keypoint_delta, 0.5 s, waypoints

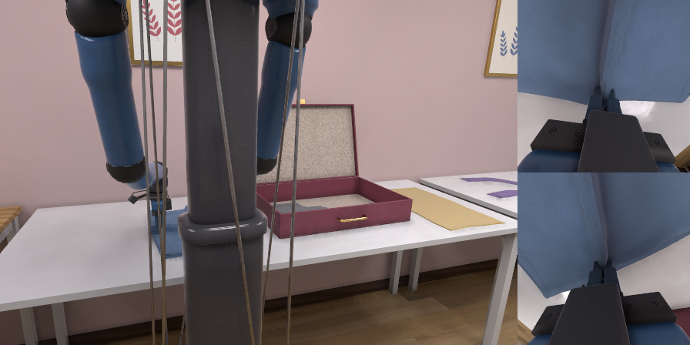R -165 531 1263, -1 100 2, -32 -2 95, 9. L -360 532 1198, 0 100 1, 31 1 -95, 12. Base. Camera 566, 0 25 97, 100 -2 0

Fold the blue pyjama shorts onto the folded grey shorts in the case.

R498434509498500501501501492 L498435509498499501502500491 B500500500
